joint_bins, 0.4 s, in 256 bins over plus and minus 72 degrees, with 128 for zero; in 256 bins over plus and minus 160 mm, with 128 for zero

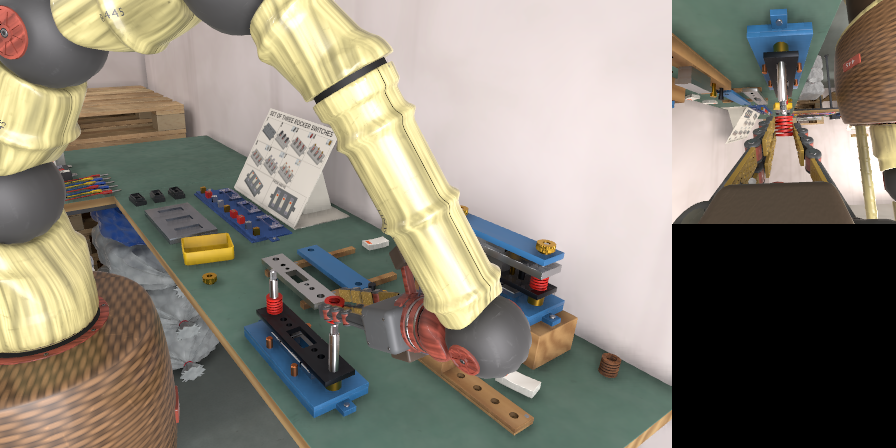R joints 34 30 34 83 36 94 20, 448 -89 173, -27 89 -37, -96 -29 0, 27. Torso joints 304. Base. Camera 248 -696 570, 28 88 -38, 96 -29 2

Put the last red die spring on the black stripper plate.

128 130 128 127 128 127 127 35 128 128 128 128
